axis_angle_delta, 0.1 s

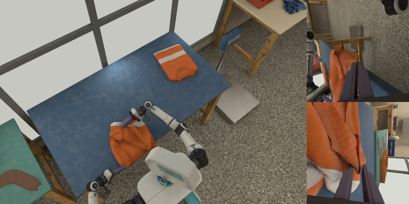R 586 -11 70, 4 93 -37, 19 36 91, 19. L 340 134 22, 7 -88 -47, -9 47 -88, 3. Base. Camera -87 248 1684, 38 -31 -87, -59 -80 3

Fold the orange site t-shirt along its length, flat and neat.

right position: 0.0 0.0 -0.1; rotation: 0.61 -0.20 -0.77 0.1; gripper: 1.4
left position: 0.0 0.0 0.0; rotation: 0.50 -0.74 -0.45 0.1; gripper: 0.1
